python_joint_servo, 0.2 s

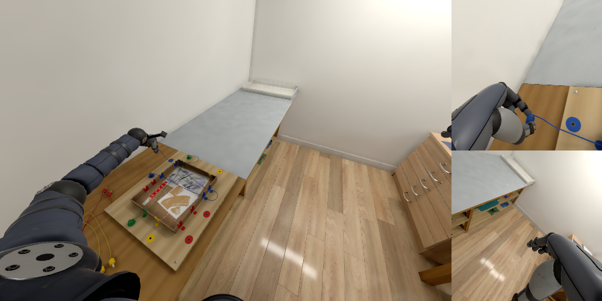R joints -1 128 26 112 113 -65 37, 460 -309 1279, 0 0 -100, 100 0 0, 96, tips 15 -12 123, 21 106 124, 4 106 125, -13 107 122, -28 104 102. L joints 38 60 -32 65 41 -51 38, 611 618 899, 11 5 -99, -81 -58 -12, 3, tips 14 -34 124, 16 -59 125, 7 -44 63, -10 -42 57, -22 -41 51. Torso joints 722. Base. Head 20 40. Camera 130 29 1443, 72 26 -64, 34 -94 0
right.servo_j([-0.011, 2.231, 0.461, 1.947, 1.973, -1.128, 0.645])
right.gripper.move(0.096)
right.move_thumb(0.015, -0.012, 0.123)
right.move_index(0.021, 0.106, 0.124)
right.move_middle(0.004, 0.106, 0.125)
right.move_ring(-0.013, 0.107, 0.122)
right.move_little(-0.028, 0.104, 0.102)
left.servo_j([0.665, 1.044, -0.563, 1.139, 0.709, -0.888, 0.664])
left.gripper.move(0.003)
left.move_thumb(0.014, -0.034, 0.124)
left.move_index(0.016, -0.059, 0.125)
left.move_middle(0.007, -0.044, 0.063)
left.move_ring(-0.010, -0.042, 0.057)
left.move_little(-0.022, -0.041, 0.051)
torso.move(0.722)
base.move(0.000, 0.000, 0.000)
head.move(0.347, 0.698)

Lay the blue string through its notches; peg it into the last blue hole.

left.servo_j([0.608, 1.063, -0.503, 1.124, 0.866, -0.798, 0.633])
left.gripper.move(0.000)
left.move_thumb(0.017, -0.052, 0.118)
left.move_index(0.018, -0.042, 0.119)
left.move_middle(0.007, -0.045, 0.063)
left.move_ring(-0.010, -0.042, 0.056)
left.move_little(-0.021, -0.041, 0.051)
